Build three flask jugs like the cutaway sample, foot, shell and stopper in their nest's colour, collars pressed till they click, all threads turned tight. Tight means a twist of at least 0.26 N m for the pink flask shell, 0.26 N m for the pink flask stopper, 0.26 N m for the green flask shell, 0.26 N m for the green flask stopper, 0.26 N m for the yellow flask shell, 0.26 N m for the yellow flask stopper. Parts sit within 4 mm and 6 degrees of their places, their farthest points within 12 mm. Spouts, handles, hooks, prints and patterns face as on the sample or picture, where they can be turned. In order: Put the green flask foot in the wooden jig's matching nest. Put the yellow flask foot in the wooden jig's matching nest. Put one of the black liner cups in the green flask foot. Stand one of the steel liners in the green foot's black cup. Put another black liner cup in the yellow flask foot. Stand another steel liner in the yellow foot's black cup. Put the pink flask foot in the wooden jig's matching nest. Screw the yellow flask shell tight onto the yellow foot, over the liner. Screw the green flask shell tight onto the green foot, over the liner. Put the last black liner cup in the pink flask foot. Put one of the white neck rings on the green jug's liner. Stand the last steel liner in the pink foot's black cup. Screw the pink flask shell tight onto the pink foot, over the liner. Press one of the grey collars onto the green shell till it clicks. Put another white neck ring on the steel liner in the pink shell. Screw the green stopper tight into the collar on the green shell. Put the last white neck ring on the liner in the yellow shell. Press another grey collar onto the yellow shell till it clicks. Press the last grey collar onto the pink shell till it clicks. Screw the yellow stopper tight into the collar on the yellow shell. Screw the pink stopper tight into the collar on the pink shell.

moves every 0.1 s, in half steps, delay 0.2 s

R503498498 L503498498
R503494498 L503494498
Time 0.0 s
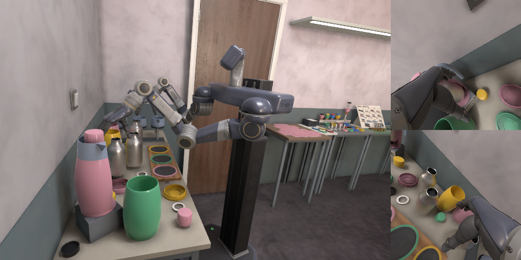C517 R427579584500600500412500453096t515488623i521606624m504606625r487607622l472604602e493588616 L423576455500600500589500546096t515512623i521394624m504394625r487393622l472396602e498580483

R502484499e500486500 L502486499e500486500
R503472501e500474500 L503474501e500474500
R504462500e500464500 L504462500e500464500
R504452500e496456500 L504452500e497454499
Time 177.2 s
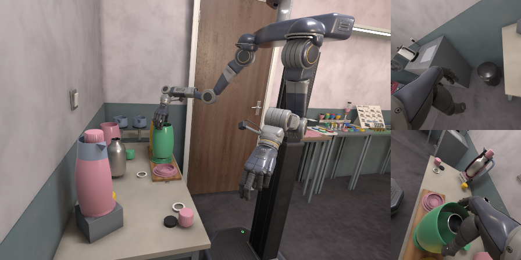C517 R456595574499600500484499401096t515482620i521610622m504610624r488604623l472602603e527542573 L548586389500600500559500581058t515490624i524416625m506416625r490460566l479461559e612555467

R499510487507500501500
R502508495
R503504501
R504502507498500501500
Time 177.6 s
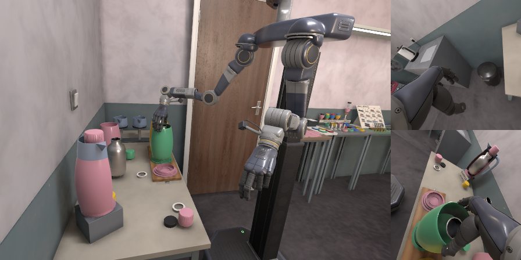C517 R456597571498600505484505401096t515482620i521610622m504610624r488604623l472602603e528544571 L548586389500600500559500581058t515490624i524416625m506416625r490460566l479461559e612555467

R505500513496500500500
R504500516494500501500
R504500516492500502500
R504504511494500501500
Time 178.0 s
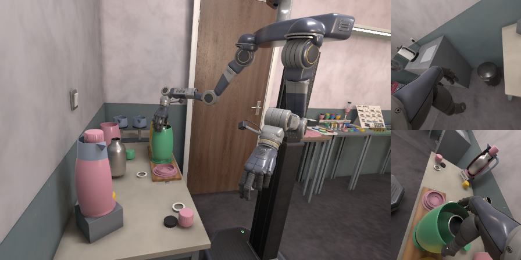C517 R456598573497600503484502401096t515482620i521610622m504610624r488604623l472602603e528544571 L548586389500600500559500581058t515490624i524416625m506416625r490460566l479461559e612555467

R503506505
R503506501
R502504499
R503504498
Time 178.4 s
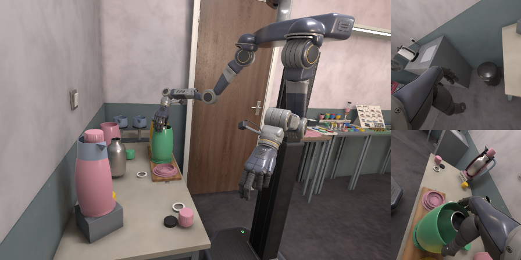C517 R456599575497600499484499401096t514482620i521610622m504610624r488604623l472602603e528543573 L548586389500600500559500581058t515490624i524416625m506416625r490460566l479461559e612555467

Rt499510502m500490501r500495501
hold
hold
R505502497499520498500
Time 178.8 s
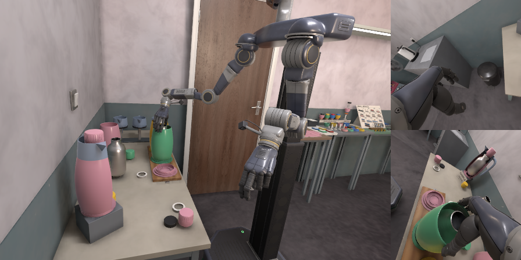C517 R456599575496600499484499401096t514482620i521610622m504610624r487604623l472602603e527543573 L548586389500600500559500581058t515490624i524416625m506416625r490460566l479461559e612555467

R503502498499542498500t499517504i500488504m500488502r500494501
R503504496500568500500t499520504i500487504
R503504496500588500500
R503504496500598500500
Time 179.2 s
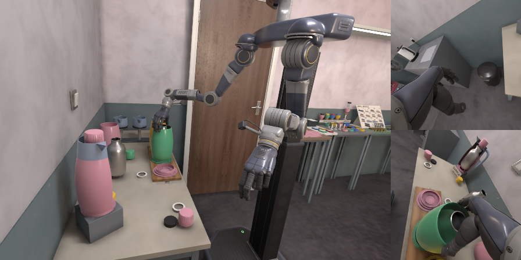C517 R456599575497600500463499407096t515482620i521609623m504609624r487604623l472602603e531545571 L548586389500600500559500581058t515490624i524416625m506416625r490460566l479461559e612555467

R501506497500600500500
R501506497500598500500
R502504499500594500500
R500504500500590500500e543508467
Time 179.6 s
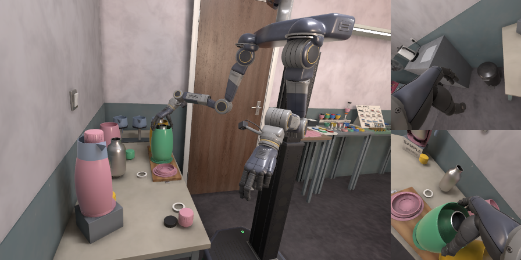C517 R455599574498600502411499455096t514482620i521609623m503609624r487604623l472602603e548554561 L548586389500600500559500581058t515490624i524416625m506416625r490460566l479461559e612555467

R500506500501586502500
R500506500501582502500
R501504502500582500500
R501506502500584500500
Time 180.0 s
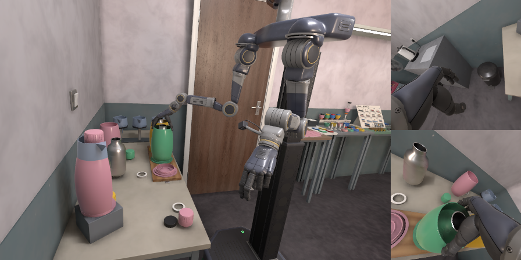C517 R455599574499600503402498520096t514482620i521609623m503610624r487604623l472602603e557556555 L548586389500600500559500581058t515490624i524416625m506416625r490460566l479461559e612555467

R501506502500590500500
R502506503500596500500
R502506503500600500500
R502506503502600499500
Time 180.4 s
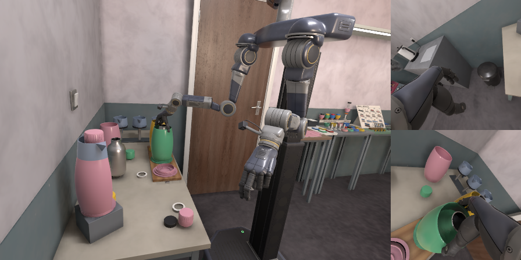C517 R454600575501600502435499576096t514482620i521609623m503610624r487604623l472602603e552555551 L548586389500600500559500581058t515490624i524416625m506416625r490460566l479461559e612555467

R503506505502600499500i499488504m501487502r501493502
R505506504500594500500
R504504503500574500500
R505504502500552500500
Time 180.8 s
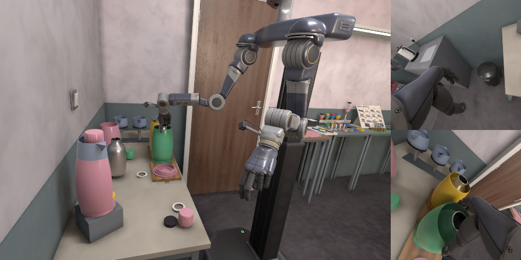C517 R454600576502600501504499600096t514482620i521610622m503610624r487604623l472602603e534547544 L548586388500600500559500581058t515490624i524416625m506416625r490460566l479461559e612555467

R505504502500528500500
hold
R503504501
hold
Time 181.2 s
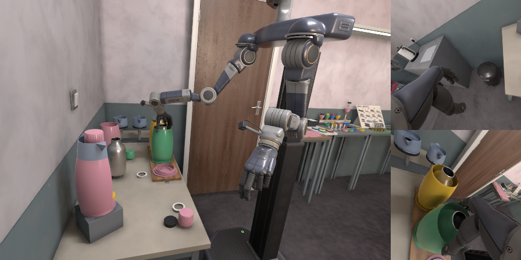C517 R455600576502600501535498594096t515483620i521610622m504610624r487604623l472602603e522539544 L548586389500600500559500581058t515490624i524416625m506416625r490460566l479461559e612555467

hold
Rt501515504i500491503m501491501r501495501
R503502501t500504501i500498501m500497500r500499500
Rt500499499i500501499m500501499r500501500l500501499
R503500501t500498499i500502499m500502499r500502499l500502498
Rt500497498i500504497m500503498r500503498l500504497
R502498499500496500500t500496498i500504497m500505497r500506497l500506496
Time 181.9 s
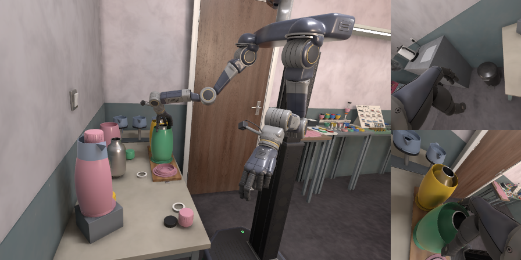C517 R455600576502600501535498594096t515481619i521613621m503611623r487606623l472603603e522539544 L548586389500600500559500581058t515490624i524416625m506416625r490460566l479461559e612555467

R502498499500480500500t502494496i500508493m500507495r500511493l500509494
R502498499500460500500t498497498i500506494
R502500499500434500500t499500499i501504495r500507496l500506496
R502500499500414500500i500500499
